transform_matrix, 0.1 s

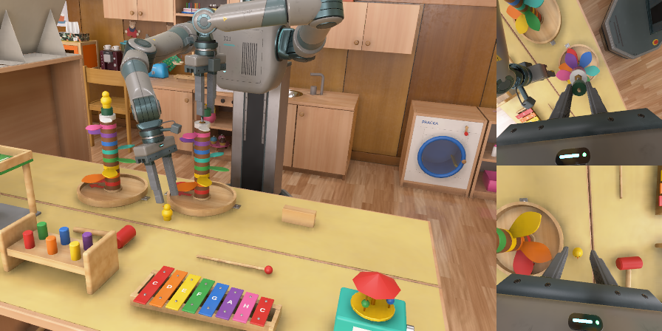R 756 65 83, 3 26 -97, 99 -10 0, 54. L 596 105 313, 0 0 -100, -97 26 0, 34. Base. Camera 1710 724 639, -86 -36 -37, -40 91 4
right matrix: 0.097 0.995 0.027 0.756 0.962 -0.100 0.255 0.065 0.257 0.001 -0.967 0.083; gripper: 0.054
left matrix: -0.257 -0.966 0.001 0.596 -0.966 0.257 0.003 0.105 -0.003 0.000 -1.000 0.313; gripper: 0.034
base: 0.000 0.000 0.000

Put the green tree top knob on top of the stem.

left matrix: -0.257 -0.967 0.001 0.595 -0.967 0.257 0.003 0.099 -0.003 0.000 -1.000 0.312; gripper: 0.024
